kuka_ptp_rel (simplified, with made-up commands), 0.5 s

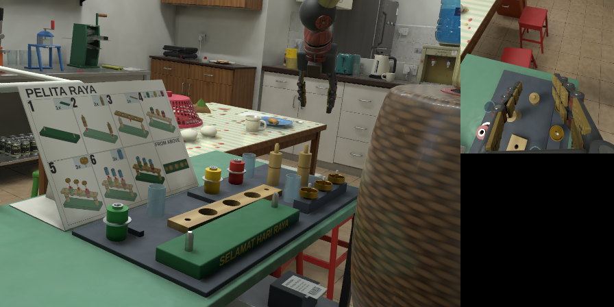R joints 31 15 58 74 -89 22 -62, 571 -441 248, 24 -58 -78, -92 -39 1, 58. Torso joints 419. Camera -76 680 410, 62 -75 -25, -75 -65 9

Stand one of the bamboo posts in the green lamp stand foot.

PTP_REL {A1 -0.76, A2 4.21, A3 -1.37, A4 -2.69, A5 1.41, A6 -0.54, A7 -0.78}
